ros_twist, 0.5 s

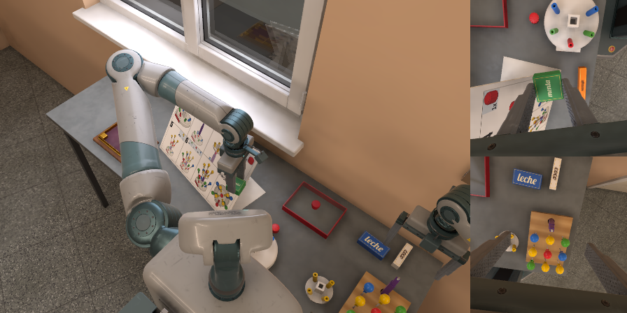R 464 -267 278, 0 0 -100, 0 -100 0, 128. L 375 245 216, 1 -1 -100, -98 -19 0, 46. Base. Camera -132 -170 1208, 47 39 -80, 65 -76 1

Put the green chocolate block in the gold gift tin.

right_twist: {linear: {x: 0.000, y: 0.001, z: 0.000}, angular: {x: 0.00, y: 0.00, z: 0.00}}
right_gripper: {position: 0.128}
left_twist: {linear: {x: -0.019, y: 0.237, z: -0.016}, angular: {x: 0.00, y: 0.00, z: -0.10}}
left_gripper: {position: 0.032}
cmd_vel: {linear: {x: 0.000, y: 0.000}, angular: {z: 0.000}}
